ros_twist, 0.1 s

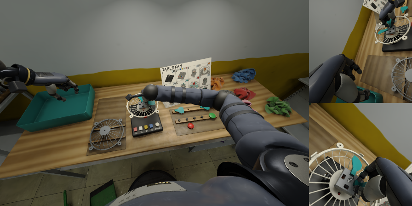R 560 -52 134, 4 0 -100, 100 3 4, 1, tips 16 35 124, 17 58 125, 7 45 63, -10 43 56, -22 42 51. L 530 298 305, 6 6 -100, -68 74 0, 26, tips 15 -19 124, 15 -76 125, 6 -44 74, -10 -40 66, -21 -39 60. Camera 125 -16 648, 62 -13 -77, -21 -98 0

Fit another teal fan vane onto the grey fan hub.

right_twist: {linear: {x: 0.000, y: 0.000, z: 0.000}, angular: {x: 0.00, y: 0.00, z: 0.00}}
right_gripper: {position: 0.001}
right_thumb: {thumb_x: 0.000, thumb_y: -0.022, thumb_z: 0.001}
right_index: {index_x: 0.001, index_y: 0.031, index_z: 0.001}
right_middle: {middle_x: 0.000, middle_y: 0.000, middle_z: 0.000}
right_ring: {ring_x: 0.000, ring_y: 0.000, ring_z: 0.000}
right_little: {little_x: 0.000, little_y: 0.000, little_z: 0.000}
left_twist: {linear: {x: 0.000, y: 0.000, z: 0.000}, angular: {x: 0.00, y: 0.00, z: 0.00}}
left_gripper: {position: 0.026}
left_thumb: {thumb_x: 0.000, thumb_y: 0.000, thumb_z: 0.000}
left_index: {index_x: 0.000, index_y: 0.000, index_z: 0.000}
left_middle: {middle_x: 0.000, middle_y: 0.000, middle_z: 0.000}
left_ring: {ring_x: 0.000, ring_y: 0.000, ring_z: 0.000}
left_little: {little_x: 0.000, little_y: 0.000, little_z: 0.000}
